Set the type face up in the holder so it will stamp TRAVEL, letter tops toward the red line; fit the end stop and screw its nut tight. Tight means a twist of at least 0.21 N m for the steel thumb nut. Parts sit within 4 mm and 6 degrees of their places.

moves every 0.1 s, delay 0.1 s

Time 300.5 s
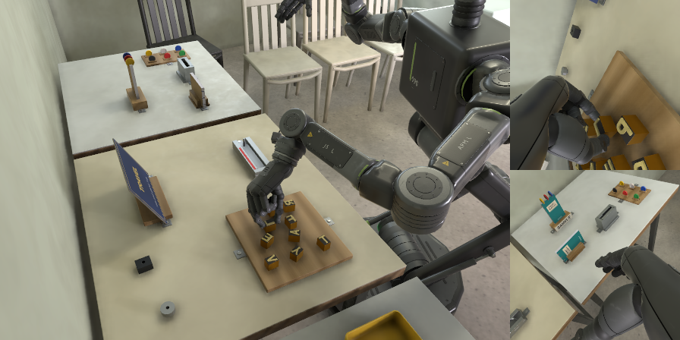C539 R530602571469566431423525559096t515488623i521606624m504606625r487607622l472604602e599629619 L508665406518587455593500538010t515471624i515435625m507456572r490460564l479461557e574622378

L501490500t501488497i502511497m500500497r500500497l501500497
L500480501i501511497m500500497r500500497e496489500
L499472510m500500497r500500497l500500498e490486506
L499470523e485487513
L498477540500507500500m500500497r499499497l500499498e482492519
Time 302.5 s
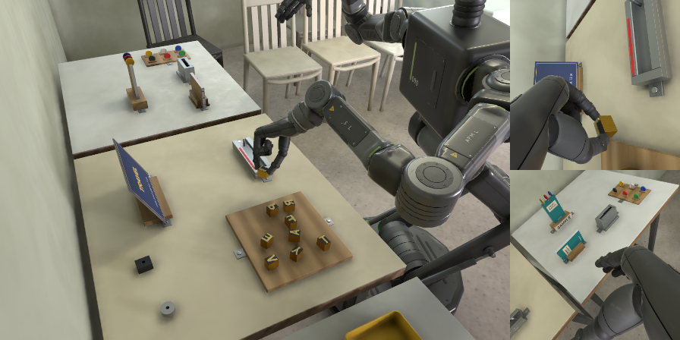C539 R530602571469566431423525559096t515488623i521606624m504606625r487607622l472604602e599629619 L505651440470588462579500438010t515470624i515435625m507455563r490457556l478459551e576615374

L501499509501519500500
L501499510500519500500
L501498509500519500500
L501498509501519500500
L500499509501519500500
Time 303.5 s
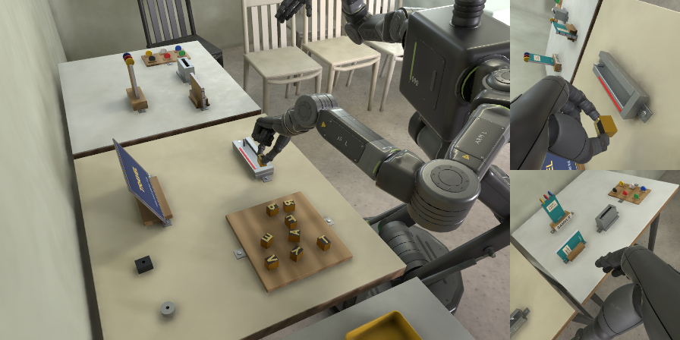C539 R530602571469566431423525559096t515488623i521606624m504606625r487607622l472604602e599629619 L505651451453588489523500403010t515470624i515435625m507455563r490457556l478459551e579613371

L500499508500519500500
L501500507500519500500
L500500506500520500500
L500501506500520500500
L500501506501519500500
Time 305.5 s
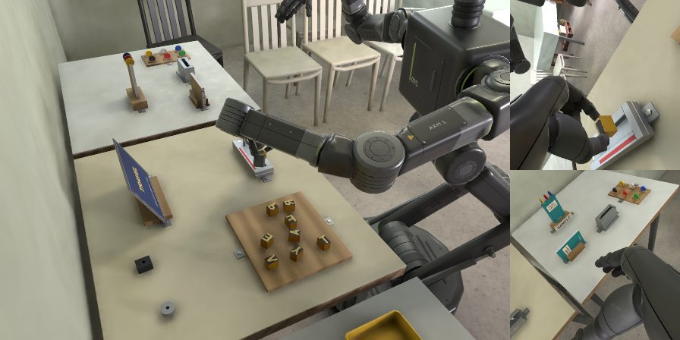C539 R530602571469566431423525559096t515488623i521606624m504606625r487607622l472604602e599628619 L504656462481587545409501458010t515470624i515435625m507455563r490457556l478459551e558617401

L501499498499500501500
hold
hold
hold
L501500499500501500500
L501502498500502500500
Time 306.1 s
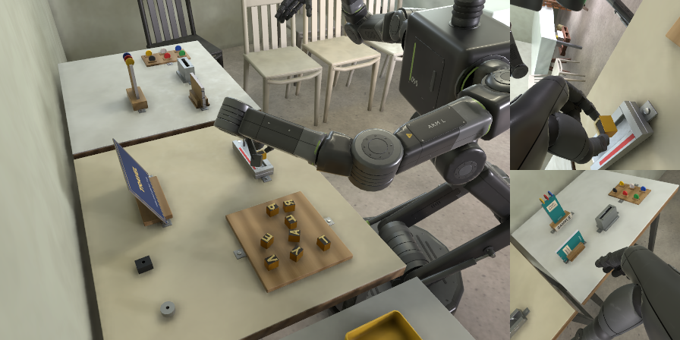C539 R530602571469566431423525559096t515488623i521606624m504606625r487607622l472604602e599628619 L504656461480588544409500458010t515470624i515435625m507455563r490457556l478459551e558617401

L501504498
L501505499
L501505499e500499500
L501505499
L501504499
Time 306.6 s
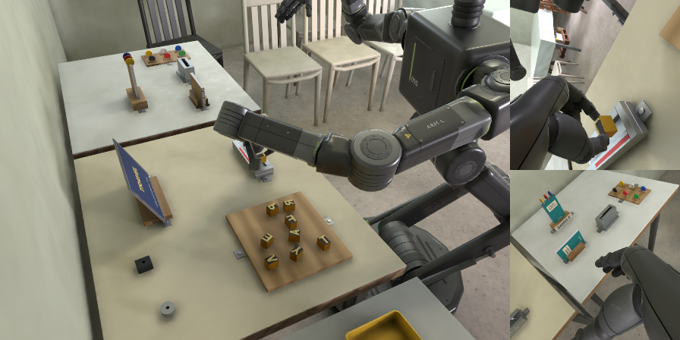C539 R530602571469566431423525559096t515488623i521606624m504606625r487607622l472604602e599628619 L503659461480588544409500459010t515470624i515435625m507455563r490457556l478459551e557617401

L502505499
L501505499
L501505499
L501504499
L502504498
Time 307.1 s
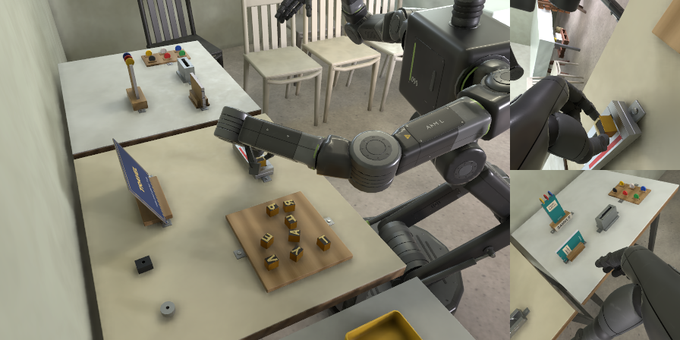C539 R530602571469566431423525559096t515488623i521606624m504606625r487607622l472604602e599628619 L504663461481588544409500459010t515470624i515435625m507455563r490457556l478459551e558619401

L502504498
L501504498
hold
L501500498
hold
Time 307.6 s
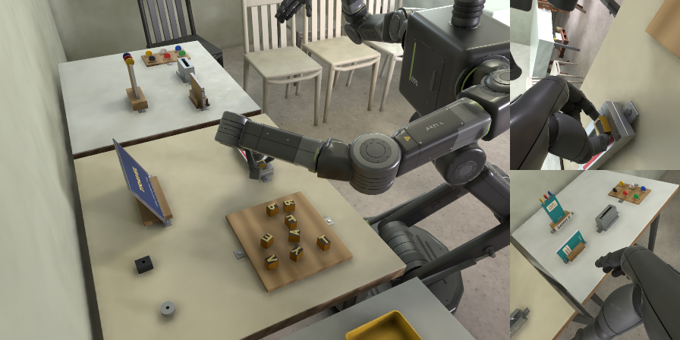C539 R530602571469566431423525559096t515488623i521606624m504606625r487607622l472604602e599628619 L504664460481588544409500459010t515470624i515435625m507455563r490457556l478459551e558620401

hold
L501499500t501492498i501508498
L500498500t500497499i500503499
Lt500501500i500499500
L500496500t500501500i500499500
L501486499t500502500i500499500
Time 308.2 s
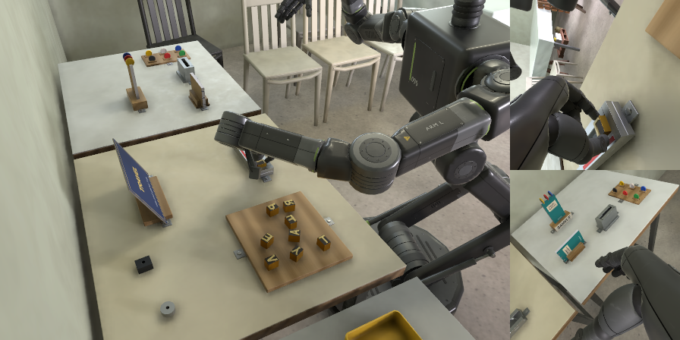C539 R530602571469566431423525559096t515488623i521606624m504606625r487607622l472604602e599628619 L503664460481588544409500459013t515472624i515433625m507455563r490457556l478459551e558620401

L501476495500499500500t500503500i500498500
L503473479500495500500t500506500i500496500m500500502r500501501l500501501
L505476464500492500500m500501505r500503503l501502503e514490469
L505483452500490500500m500500506r500502506l500502505e519492464
L505490449501490500500i500499500m500500506r500501504e520495466
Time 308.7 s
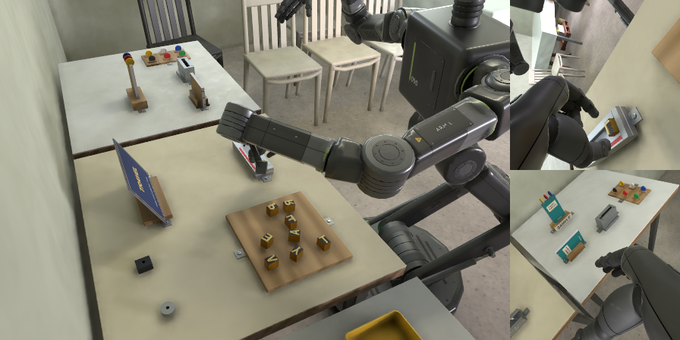C539 R530602571469566431423525559096t515488623i521606624m504606625r487607622l472604602e599628619 L505652445475588541414500448020t515478624i515429625m507456569r490460561l478461555e563615390

L506495450501491500500m499500506r500500503l500500502e521498469
L505496450500491500500m499501504r500500502l501500502e521498472
L505496449500490500500m500500502r500500502e521498474
L506496449500490500500m500500501r500500502e522497476
L506496450500490500500m500500501r500500502l500500502
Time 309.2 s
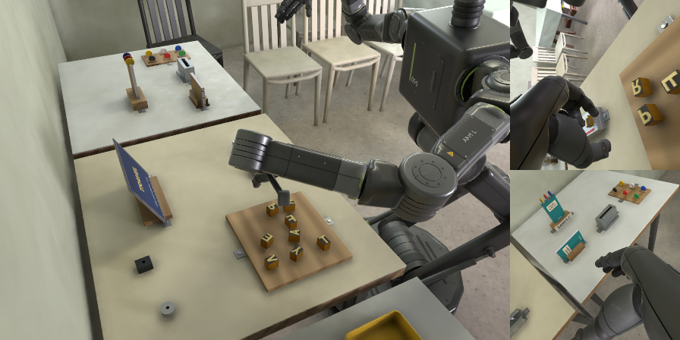C539 R530602571469566431423525559096t515488623i521606624m504606625r487607622l472604602e599629619 L507651421469587537423500436020t515478624i515428625m506456573r490460564l479461558e574614375

L505496450500490500500r500500502
L505497452500490500500r500500502
L505498455500491500500
L504501462499491500500
L503503469499491500500e513498491
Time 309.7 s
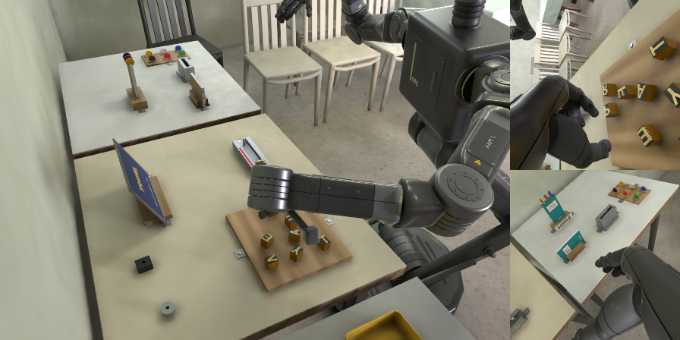C539 R530602571469566431423525559096t515488623i521606624m504606625r487607622l472604602e599629619 L509650397463587531436500423020t515478624i515428625m506457574r490460566l479461559e583613368

L503503482500494500500e509497493
L502501494500497500500
hold
hold
L500499500
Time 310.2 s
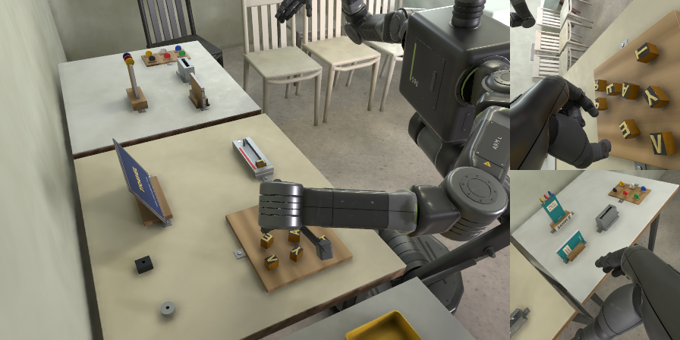C539 R530602571469566431423525559096t515488623i521606624m504606625r487607622l472604602e599629619 L509651392461588529441500420020t515478624i515428625m506457574r490460566l479461559e586612366

hold
L499506501
L496518502500501500500
L495525503500502500500
L495525503
L497520501500501501500
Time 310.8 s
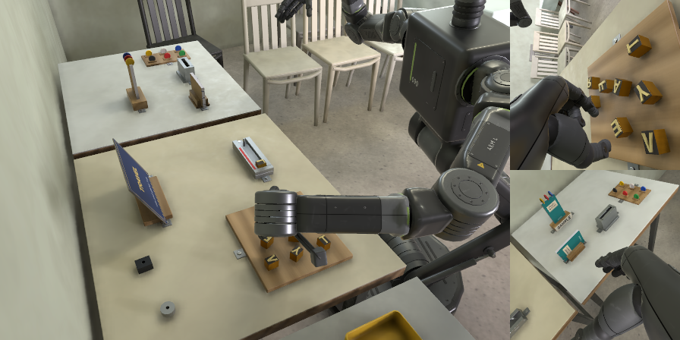C539 R530602571469566431423525559096t515488623i521606624m504606625r487607622l472604602e599629619 L507659393462588530439500421020t515478624i515428625m506457574r490460566l479461559e583616368

L500514500
L501508500t500495500i500505500
L501504500
Li500505500
Lt500496500i500505500
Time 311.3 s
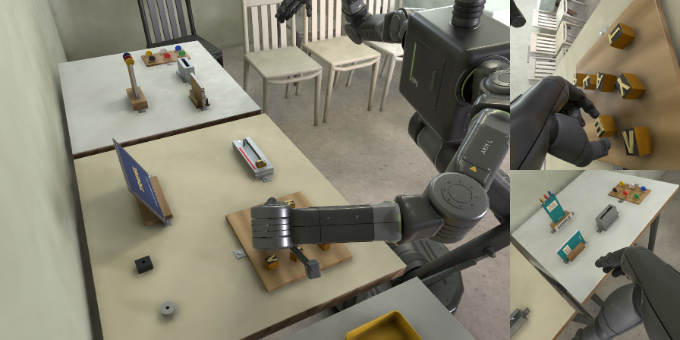C539 R530602571469566431423525559096t515488623i521606624m504606625r487607622l472604602e599629619 L507665394461587530439500421014t515473624i515432626m506457574r490460566l479461559e582618369

Lt500496500i500505500
Lt500496500i500501500
Lt500498499i500504498
Lt501494498i501509497m500500498r500500498l500500499
Lt501490497i502513497m500500497r500500497l501500497
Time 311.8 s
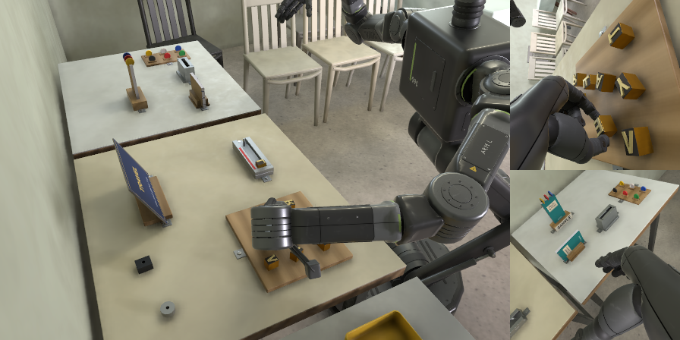C539 R530602571469566431423525559096t515488623i521606624m504606625r487607622l472604602e599629619 L507665394461587530439500421011t515472624i515435625m506457574r490460566l479461559e582618369

R501499500 L501494500t501489497m500500497
L501485500i501510497m500500497r500500497l501499497
L500476506t501489497m500500497r500500497
L500471517m500500497r500500497l500500498
L499474532500496500500m500500497r500500497l500500498e503491496
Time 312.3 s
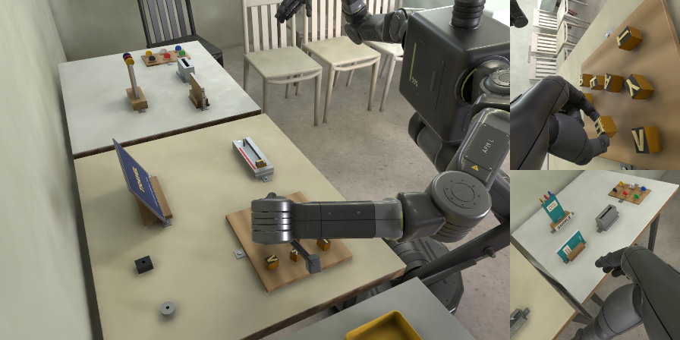C539 R530602571469566431423525559096t515488623i521606624m504606625r487607622l472604602e599629619 L507659395461587530439500421010t515471624i515436625m506456569r490460561l479460555e583616368

L497482547500488500500e507495494
L498491547500483500500m500500497r500499497l500499498
L500496534501481500500
L501499523501480500500m500500497l500499498
L501500518501480500500m500499498r499499499
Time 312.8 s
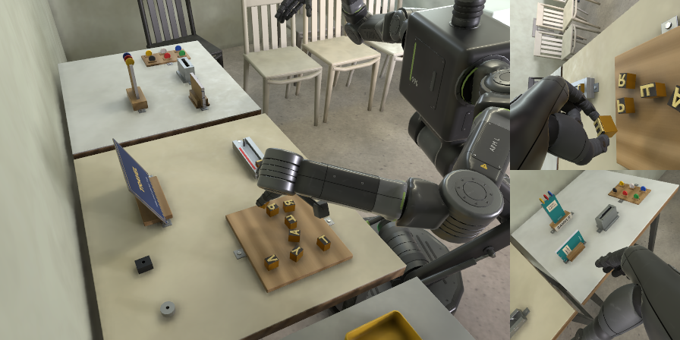C539 R530602571469566431423525559096t515488623i521606624m504606625r487607622l472604602e599629619 L505652416455588517463500407010t515471624i515436625m506456564r491459557l479459552e588615365

L500499518501481501500
L500499519500481501500
L500499520500481500500r500498499l500499500e505494496
L499498519500481500500
L499498519500481501500
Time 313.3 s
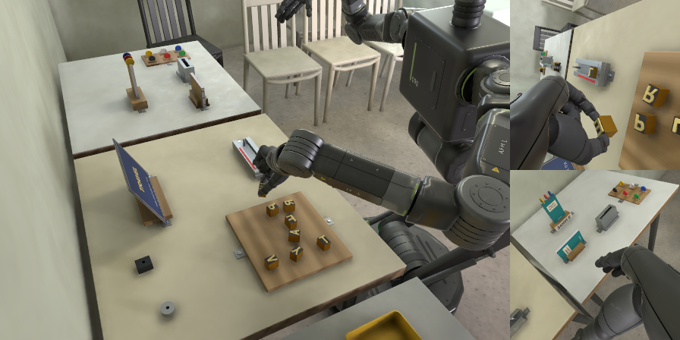C539 R530602571469566431423525559096t515488623i521606624m504606625r487607622l472604602e599629619 L504652425452588501497499400010t515471624i515436625m506455563r490457556l478458551e591613363

L500499519501481501500
L500498519501480500500
L499499519500480500500
L499499519500480500500
L499499519500481500500
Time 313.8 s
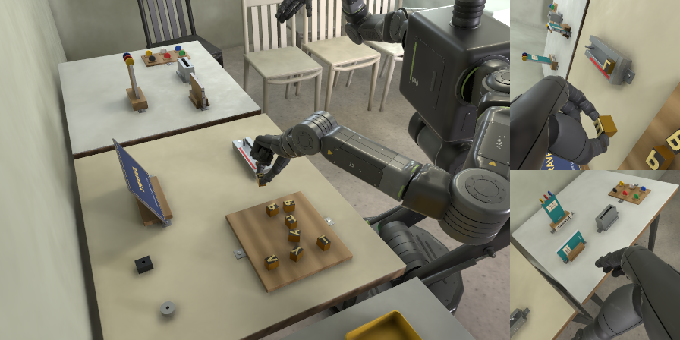C539 R530602571469566431423525559096t515488623i521606624m504606625r487607622l472604602e599629619 L504652434453587486529499404010t515471624i515436625m506455563r490457556l478458551e587612365

L499499519500481500500
L499498519500480501500
L498498518500480501500
L498498518501480500500
L498499519501481500500
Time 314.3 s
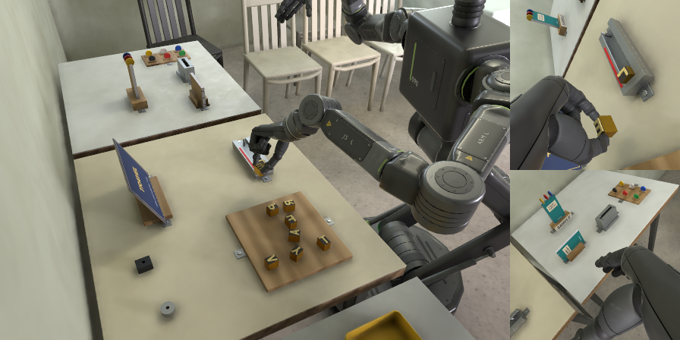C539 R530602571469566431423525559096t515488623i521606624m504606625r487607622l472604602e599629619 L503652444462587469563500422010t515471624i515436625m506455563r490457556l478458551e577614373

L499499519500481500500e476501525
L499499518499481500500
L498498518499480501500
L499500517500480500500
L499500516500481500500
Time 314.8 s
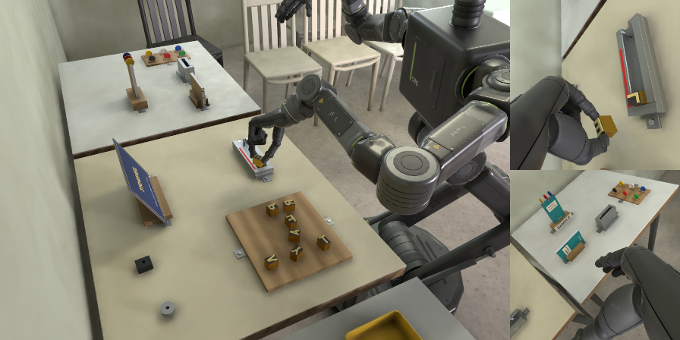C539 R530602571469566431423525559096t515488623i521606624m504606625r487607622l472604602e599629619 L502652453473587459584500445010t515471624i515436625m506455563r490457556l478458551e564615388

L499500515500481500500
L499500515500481500500
L499501513500481500500
L498501512499481500500
L499501512499481500500
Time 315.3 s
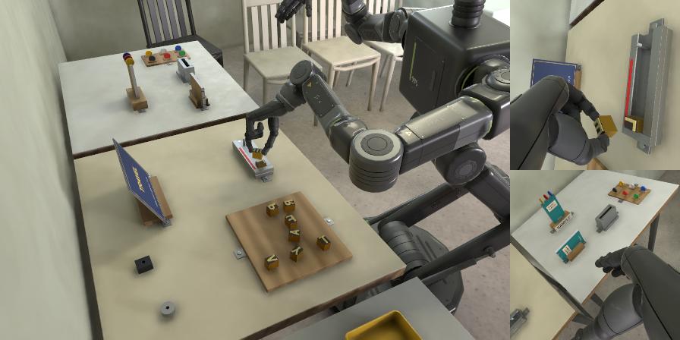C539 R530602571469566431423525559096t515488623i521606624m504606625r487607622l472604602e599628619 L501653461491587452598499481010t515471624i515436625m506455563r490457556l478458551e556617405

L499501511500481501500e490499531
L499502509500481501500e491494529
L499503507500481500500e491487527
L499504506500481500500e492483526
L499504504500481500500e493482525
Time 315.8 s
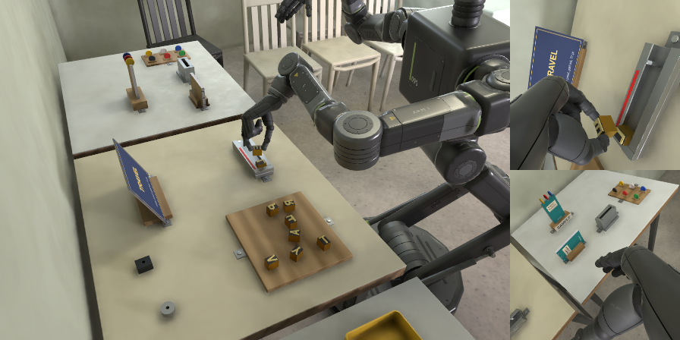C539 R530602571469566431423525559096t515488623i521606624m504606625r487607622l472604602e599628619 L501655465507587452599499512010t515471624i515436625m506455563r490457556l478458551e551613419

L499504502500481500500e495483524
L500504500500481500500e496485523
L500502499500485501500e498488517
hold
Lt500489497
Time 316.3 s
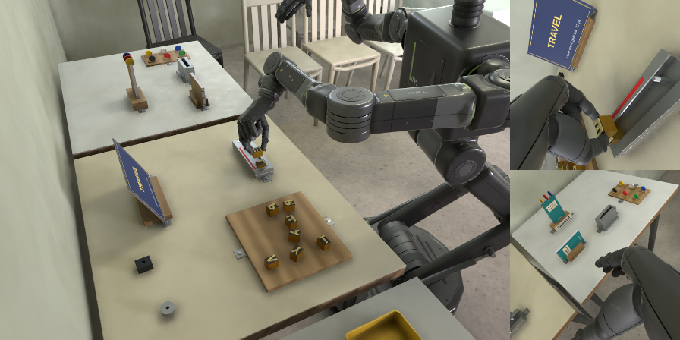C539 R530602571469566431423525559096t515488623i521606624m504606625r487607622l472604602e599628619 L501658466520587456591500542010t515471624i515436625m506455563r490457556l478458551e550607428

L501499499
hold
L502500500
L503501499501501500500e499497500
L504503499e500496498
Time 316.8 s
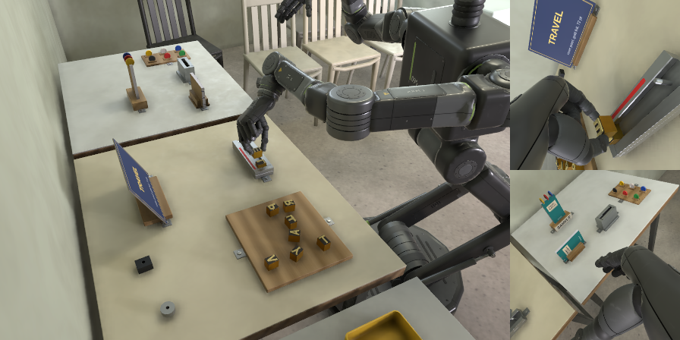C539 R530602571469566431423525559096t515488623i521606624m504606625r487607622l472604602e599628619 L501658467520587456591500542010t514471624i515436625m506455563r490457556l478458551e550606427

L502504498e500497499
L502505499e500499501
L501505499e500500502
L501504500e500500502
L501505499
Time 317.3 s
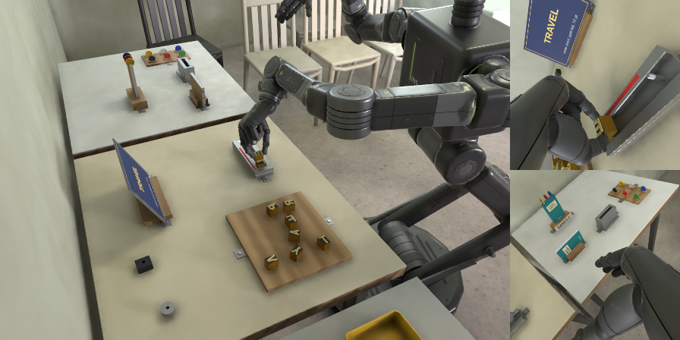C539 R530602571469566431423525559096t515488623i521606624m504606625r487607622l472604602e599628619 L501661466520588456591500541010t514471624i515436625m506455563r490457556l478458551e550606427

L501505498
L501504498
L502504499
L502502499
L501501498
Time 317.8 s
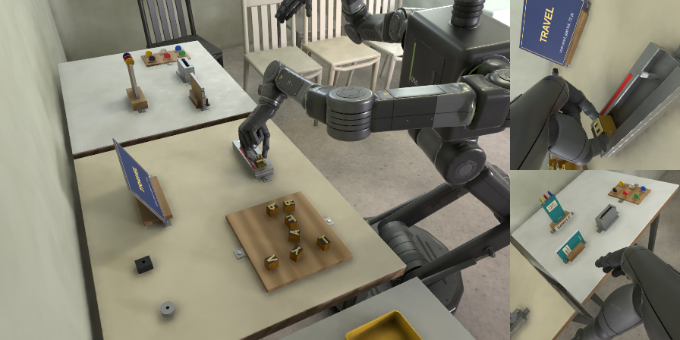C539 R530602571469566431423525559096t515488623i521606624m504606625r487607622l472604602e599628619 L502664466520588456591500541010t514471624i515435625m506455563r490457556l478458551e550607427

L502500497
hold
hold
Lt500492498i501510498
L501498500t500496499i501504499
Lt500501500i500499500
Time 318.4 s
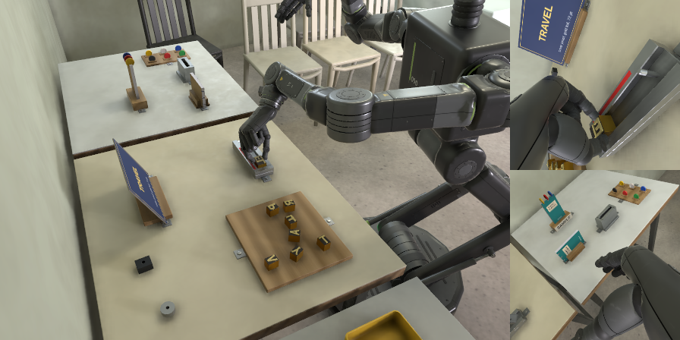C539 R530602571469566431423525559096t515488623i521606624m504606625r487607622l472604602e599628619 L502664465520588456591500541010t515471624i515435625m506455563r490457556l478458551e550607427

L501496500t500501500
L501487498t500502500i500499500
L501476494t500502500i500498500e499480497
L501473479500499500500t500504500i500496500m500500502r500501501l500501501e501472483
L503477463t500504500i500496500m500501506r500500503l500500503e504477469
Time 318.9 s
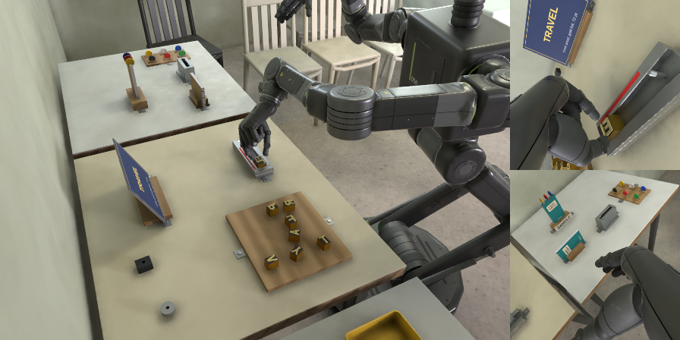C539 R530602571469566431423525559096t515488623i521606624m504606625r487607622l472604602e599628619 L502658464520588456591500541015t514474624i515432625m506455563r490457556l478458551e550600423

L504484451t501504500i500497500m500500506r500501504l500501504e508486458
L504490447500499500500m500500506r500503505l501503504e511484458
L504495445500498500500m500500505r500502505l501502505e514483459
L504496446500498500500m500501504r500501505e517487458
L504496446m500500502e518493460
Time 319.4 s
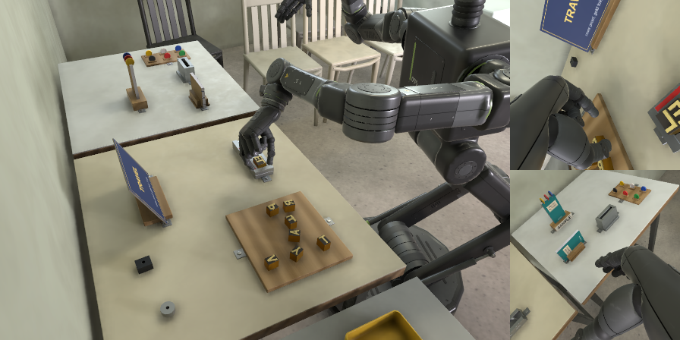C539 R530602571469566431423525559096t515488623i521606624m504606625r487607622l472604602e599628619 L504652436521588457590500544020t515478624i515428625m507456573r490460564l479461558e556592401

L504496445500499500500m500500502r500500502l500500501e520496461
L504496445500498500500e522497463
L504496445e524499464
L504496445500499500500e525498467
L504497446500499500500e526499469
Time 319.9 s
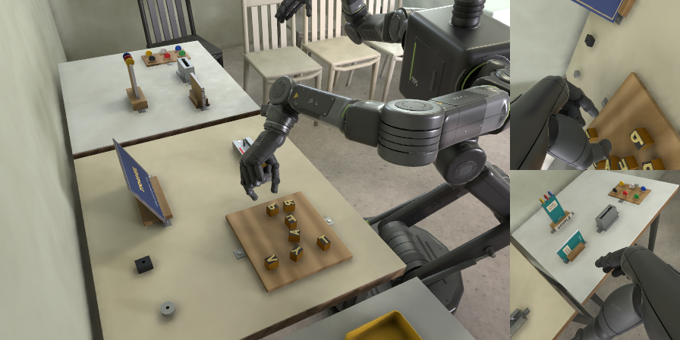C539 R530602571469566431423525559096t515488623i521606624m504606625r487607622l472604602e599629619 L505651407522588457589499546020t515478624i515428625m507457574r490460566l478461559e569591381

L504497448499498500500e525499473
L504499451e523506476
L503501457500499500500e521506480
L503504466500499500500
L502503480
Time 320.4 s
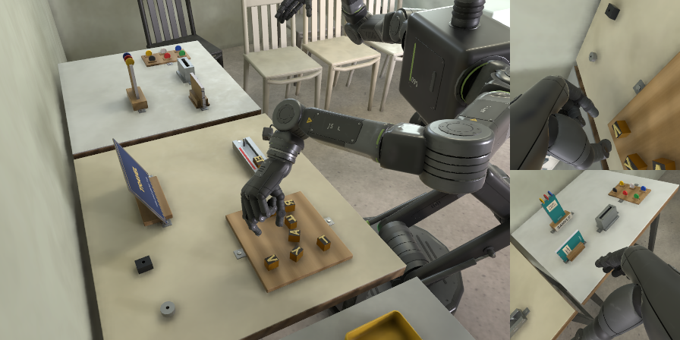C539 R530602571469566431423525559096t515488623i521606624m504606625r487607622l472604602e599629619 L507651385523587458588499547020t515478624i515428625m507457574r490460566l478461559e580593369

hold
L500498500500500501500
hold
L501501499
L503512497
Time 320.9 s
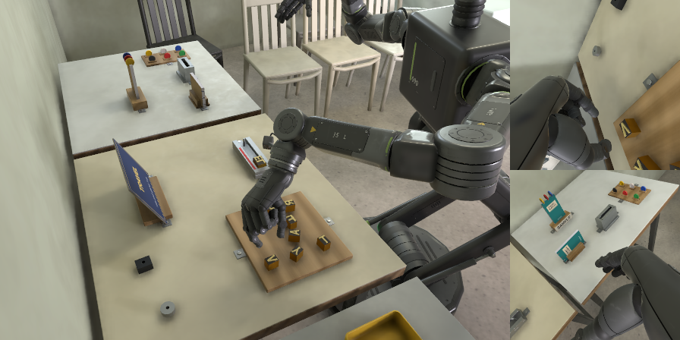C539 R530602571469566431423525559096t515488623i521606624m504606625r487607622l472604602e599629619 L507651382523587457588500548020t515478624i515428625m507457574r490460566l478461559e581593369

L504523495
L504526495
L503523496500500501500
L502518498
L502511499t500499501i500503500
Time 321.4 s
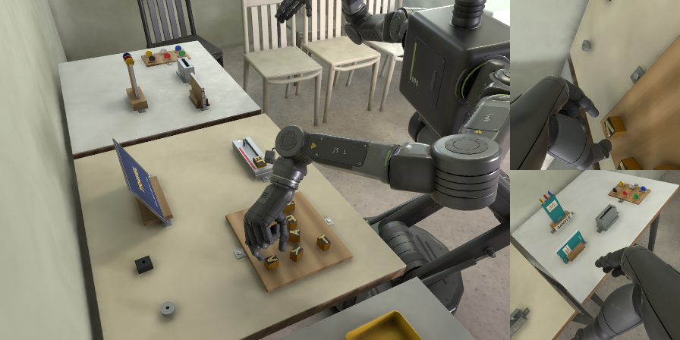C539 R530602571469566431423525559096t515488623i521606624m504606625r487607622l472604602e599629619 L508663380523588457588500548020t515478624i515428625m507457574r490460566l478461559e581599368

L501506499t500496501i500505500
Li500505500
L501500500t500494500i500505500
L501500500t500494500i500505500
Lt499494500i500506500
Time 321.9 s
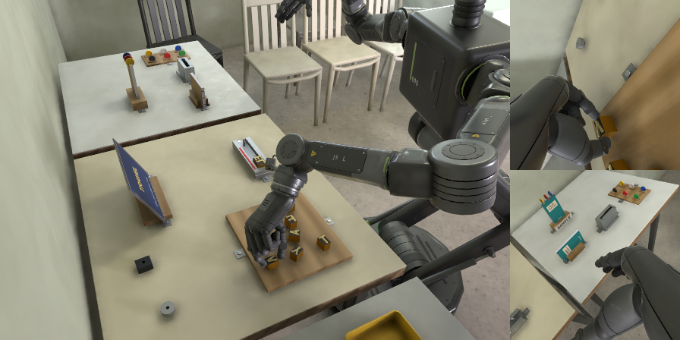C539 R530602571469566431423525559096t515488623i521606624m504606625r487607622l472604602e599629619 L508665380523588457588501548012t515472625i515434626m507457574r490460566l478461559e581599368

Lt500498499i500503499
Lt501494498i501507498m500500498r500500499l501500499
Lt501489496i502511496m500500497r500500497l501500497
L501497499t501488497i502511497m500500497
L501489500t501487497i502511497m500500497r500500497l501500497
L500480502t501488497m500500497r500500497e502489499
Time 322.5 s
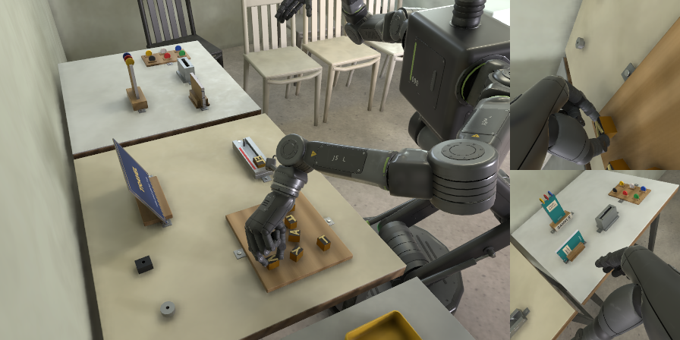C539 R530602571469566431423525559096t515488623i521606624m504606625r487607622l472604602e599629619 L509664380523588457588500548010t515471624i516436625m507456571r490460562l479461556e582599368

L499473511m500500497l500500498e496486504
L499471524500502500500i501512497m500500497r500500497l500500498e491487508
L497478541500508500500e487489512
L497488549500515500500m500500497r500499497l500499498
L498494541500519500500
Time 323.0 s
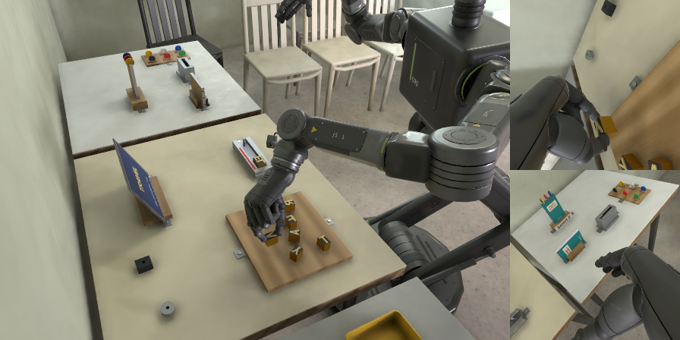C539 R530602571469566431423525559096t515488623i521606624m504606625r487607622l472604602e599628619 L507653395517588455593501538010t515471624i515436626m507456567r490460558l479460553e577593372

L500498527500520500500m500500497
L501499519500520500500r499499499l500499499
L501499517500520500500
L501499518501520500500m500499499r500499499l500499499
L500499518501520500500e506497495
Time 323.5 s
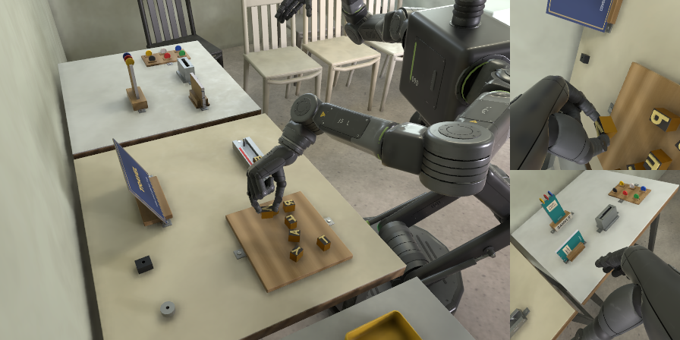C539 R530602571469566431423525559096t515488623i521606624m504606625r487607622l472604602e599629619 L506652408500587451600501502010t515471624i515436626m507456564r490458557l478459551e579593370

L500500519500520500500e505497496
L500499518500520500500r499499499e505499496
L501499518501520500500e507500494
L501500517501520500500e507500494
L500498517501520500500
